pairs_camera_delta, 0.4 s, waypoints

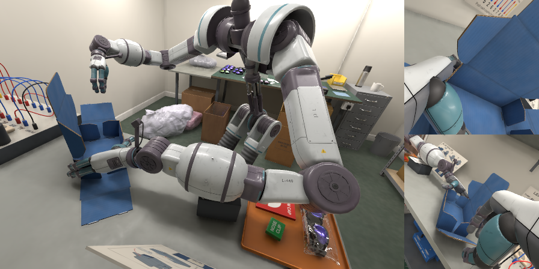R -488 -221 896, -1 98 19, 23 19 -95, 31, tips 21 32 153, 30 83 155, 5 84 154. L -348 62 656, -53 -13 84, 79 -45 42, 119, tips 22 45 129, 30 -161 130, 6 -176 138. Base. Camera 491, 9 -85 -51

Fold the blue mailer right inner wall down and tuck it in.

R: position x=-2 y=+5 z=+6 rotation rx=-0.5 ry=+0.0 rz=+0.0 grip=+1 thumb thumb_x=+0 thumb_y=+0 thumb_z=+0 | L: position x=-1 y=+0 z=+1 rotation rx=+0.1 ry=-0.2 rz=+0.3 thumb thumb_x=-1 thumb_y=+0 thumb_z=+0 index index_x=+0 index_y=+1 index_z=+1 middle middle_x=+0 middle_y=+0 middle_z=+0 | base forward=+0 left=+0 turn_left=+0.0
